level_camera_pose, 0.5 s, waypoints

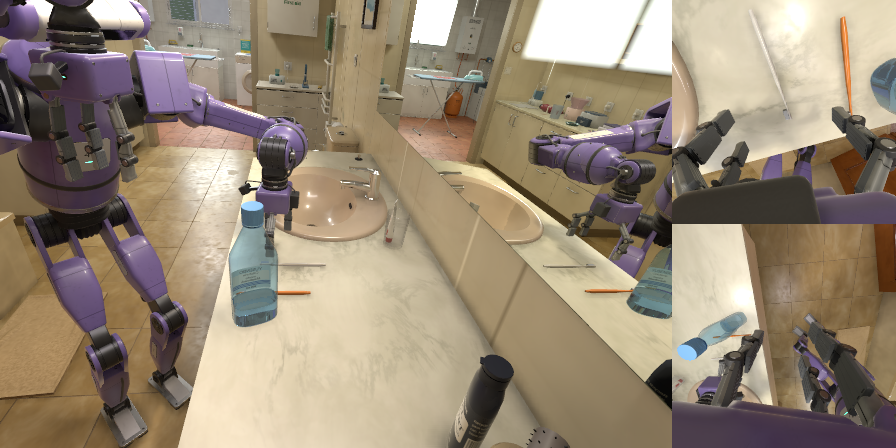R -345 225 531, 0 100 0, -98 0 18, 60. L -119 520 801, 0 100 0, -1 0 -100, 127. Camera 1413, 5 49 87, 100 -9 0
R414556383500600500402500518060 L470630450500600500499500400127

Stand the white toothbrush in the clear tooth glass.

L470639450500600500498500400087
